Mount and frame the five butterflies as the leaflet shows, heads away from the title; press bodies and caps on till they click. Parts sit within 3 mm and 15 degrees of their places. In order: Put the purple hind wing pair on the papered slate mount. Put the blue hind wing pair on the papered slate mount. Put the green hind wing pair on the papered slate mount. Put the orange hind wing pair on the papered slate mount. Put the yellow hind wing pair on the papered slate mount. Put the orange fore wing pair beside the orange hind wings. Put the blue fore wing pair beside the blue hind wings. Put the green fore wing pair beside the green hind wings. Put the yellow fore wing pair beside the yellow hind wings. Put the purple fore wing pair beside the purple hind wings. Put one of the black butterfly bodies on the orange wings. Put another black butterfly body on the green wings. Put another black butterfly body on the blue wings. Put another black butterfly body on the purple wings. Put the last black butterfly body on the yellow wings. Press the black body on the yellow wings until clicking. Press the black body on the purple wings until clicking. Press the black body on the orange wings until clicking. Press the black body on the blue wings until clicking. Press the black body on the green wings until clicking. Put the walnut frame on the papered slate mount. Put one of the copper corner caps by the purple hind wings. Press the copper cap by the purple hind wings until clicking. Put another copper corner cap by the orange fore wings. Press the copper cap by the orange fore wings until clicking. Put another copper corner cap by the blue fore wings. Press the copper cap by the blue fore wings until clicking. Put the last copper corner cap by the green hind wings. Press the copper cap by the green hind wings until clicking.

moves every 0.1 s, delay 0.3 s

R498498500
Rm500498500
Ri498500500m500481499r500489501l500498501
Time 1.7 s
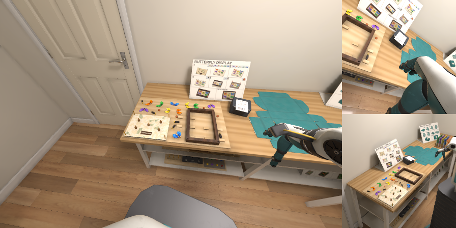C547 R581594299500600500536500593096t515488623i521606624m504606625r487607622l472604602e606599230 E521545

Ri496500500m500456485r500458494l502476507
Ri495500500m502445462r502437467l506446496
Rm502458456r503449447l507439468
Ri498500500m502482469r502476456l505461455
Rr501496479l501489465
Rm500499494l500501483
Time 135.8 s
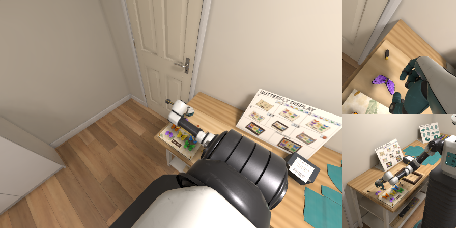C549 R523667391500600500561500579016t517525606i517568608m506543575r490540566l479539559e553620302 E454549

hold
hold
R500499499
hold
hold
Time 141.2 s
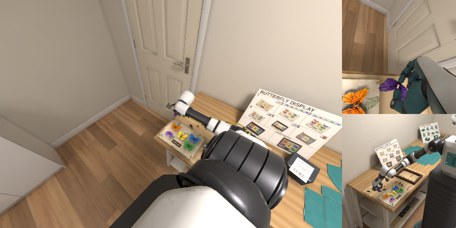C549 R510659391510599492459512591006t518532607i518561608m507545564r489542558l478542552e566607310 E454549

R486496486497471501500
R486496486497472501500
R487497485497471502500
R489498485498471502500
R490499484498471502500
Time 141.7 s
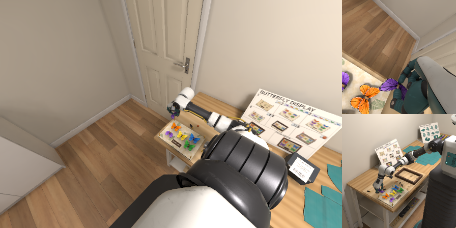C549 R502657385514599493420515558006t518532607i518561608m507545564r489542558l478542552e566604314 E454549

R491500484498472503500
R492501483498471503500
R494502483498471503500
R495503483498471504500
R497505484498472504500
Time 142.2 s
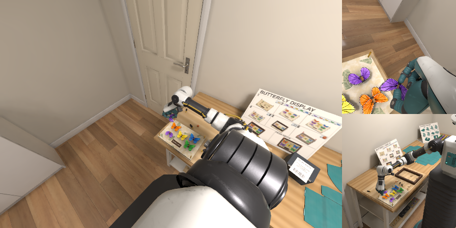C549 R496657378513599496401513510006t518532607i518561608m507545564r489542558l478542552e563604317 E454549

R498509483498472504500
R499512482499472505500
R500516482499471505500
R502521483499471504500
R502523484500474504500
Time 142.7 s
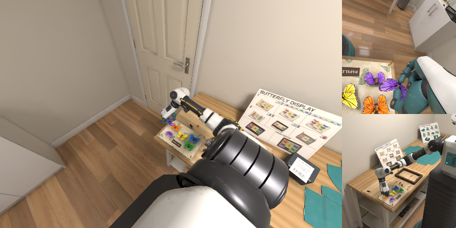C549 R494660370508600499408507460006t518532607i518561608m507545564r489542558l478542552e556607318 E454549

R502522486500479504500
R502515491500486502500
R501506496
R500500498
hold
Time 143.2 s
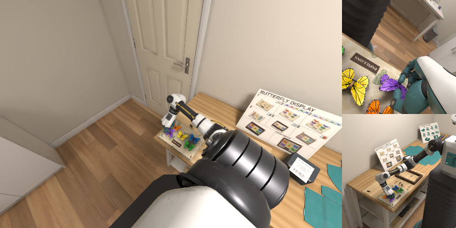C549 R495671362499600500436499423006t518532607i518561608m507545564r489542558l478542552e547613315 E454549

hold
R500501499
R500503499501501499500
R499503500
R499502499
R499502499
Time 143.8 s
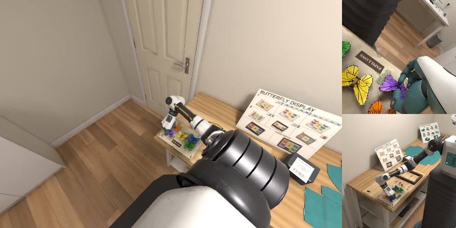C549 R495673361499600499440499420006t518532607i518561608m507545564r489542558l478542552e545615315 E454549

R500503499
R500503499
R500503499
hold
hold
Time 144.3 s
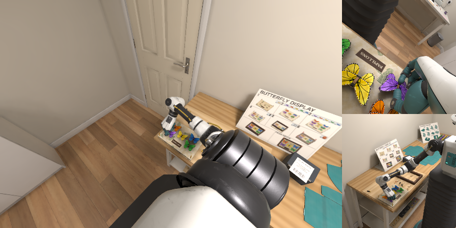C549 R495676361500600500440500420006t518532607i518561608m507545564r489542558l478542552e544615314 E454549

hold
hold
hold
hold
hold
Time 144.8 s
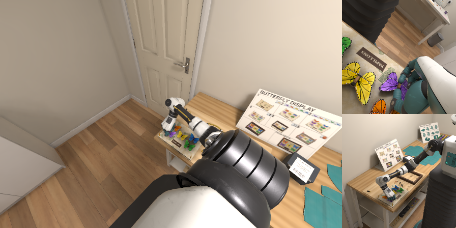C549 R495677361500600500440500420006t518532607i518561608m507545564r489542558l478542552e543616314 E454549

Rt499501499i500497499
Rt501500500i500499500
Rt500498500i500502500
Rt500495501i500505500
Rt499492499i499510500m500499502r500500502l500500502
Rt499494500i499507500m500499505r500500503l501498503
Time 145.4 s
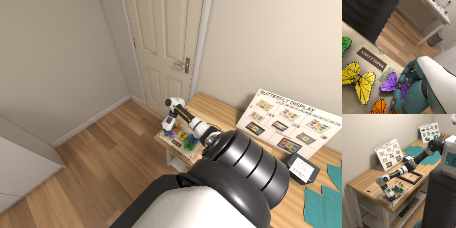C549 R495677361500600500440500420006t518531607i518561608m507545564r489542558l478542552e543616314 E454549

Rt499497499m500499507r500499504l500499503
Rm500500506r500500504l501498503
Rm500500505r500500502l501498503
Rr500500502l501499503
Rr500500502
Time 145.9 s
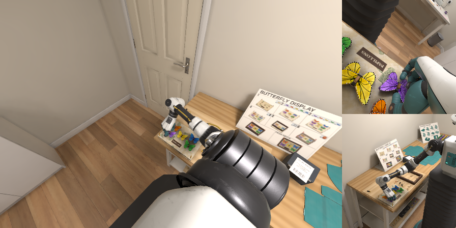C549 R495677361500600500440500420018t517524607i517570608m507543569r490542561l478540555e543616314 E454549

hold
Rr500500502l500500501
R499498498t500498500i500502499r500499501
R499496498
R500493499i500502500r500499501
R500490499
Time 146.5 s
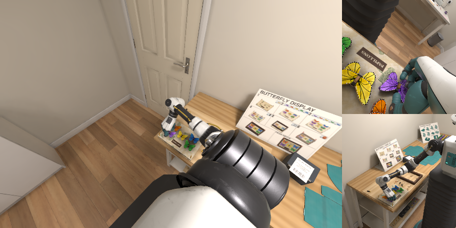C549 R495677361500600500440500420018t517524606i517570608m507543574r490541565l479539559e543616314 E454549

R500488499
R500485499
R500483499
R499477499
R499474499
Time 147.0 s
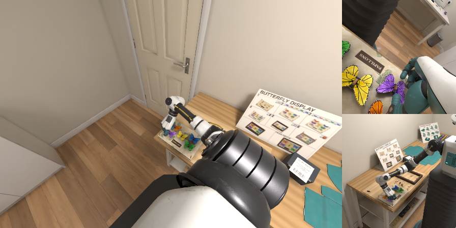C549 R495673361500600500440500420021t517522606i517572608m507543574r490540566l478539559e545615314 E454549

R500482499
hold
R500498499
hold
hold
